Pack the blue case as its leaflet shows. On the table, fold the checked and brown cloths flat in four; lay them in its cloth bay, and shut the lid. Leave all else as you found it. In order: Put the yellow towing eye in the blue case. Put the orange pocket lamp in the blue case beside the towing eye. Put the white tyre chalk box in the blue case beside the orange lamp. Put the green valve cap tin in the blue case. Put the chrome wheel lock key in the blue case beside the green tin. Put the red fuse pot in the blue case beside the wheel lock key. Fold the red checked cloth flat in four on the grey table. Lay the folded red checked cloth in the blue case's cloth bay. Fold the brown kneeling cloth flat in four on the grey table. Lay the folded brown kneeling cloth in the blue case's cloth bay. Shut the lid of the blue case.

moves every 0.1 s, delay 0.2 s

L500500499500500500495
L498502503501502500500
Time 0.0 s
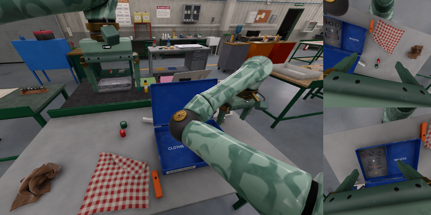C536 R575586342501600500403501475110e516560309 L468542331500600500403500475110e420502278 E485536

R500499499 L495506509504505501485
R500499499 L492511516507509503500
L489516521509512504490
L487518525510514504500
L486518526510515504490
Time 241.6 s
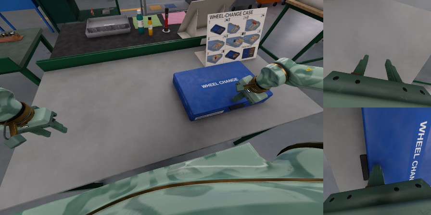C557 R592620336492598519458479588000e633538271 L399609290500600501404501473048e364529232 E485558

R500484500
R500472500500500500510
R504467497500500500509
R509468496500500500526
R519470493e506500478
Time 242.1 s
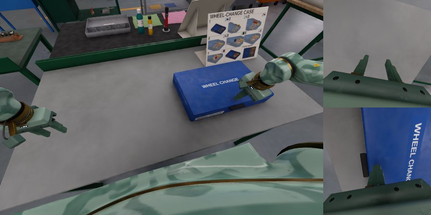C558 R592614335492598518458480589010e634537268 L399608290500600500404500473048e364529230 E485558

R525470490500500500525
R524475490
R518483492
R510491496
hold
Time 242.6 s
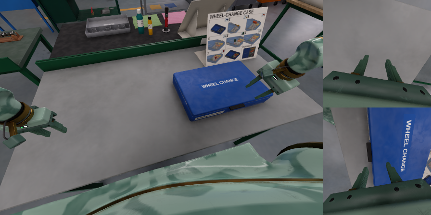C557 R602598331491598518458480588050e636536255 L399608290500600500404500473048e364529231 E485558

hold
R500500500
hold
hold
hold
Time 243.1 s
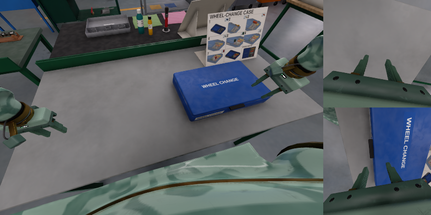C558 R604596330491598518458480589050e636536254 L399608290500600500404500473048e364529231 E485558

hold
hold
hold
hold
hold
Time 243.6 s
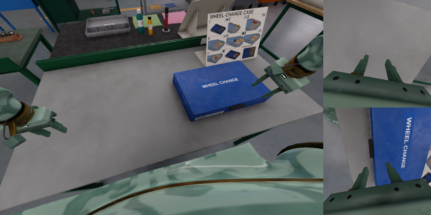C558 R604596330492598518458480589050e636536254 L399608290500600500404500473048e364529231 E485558

done
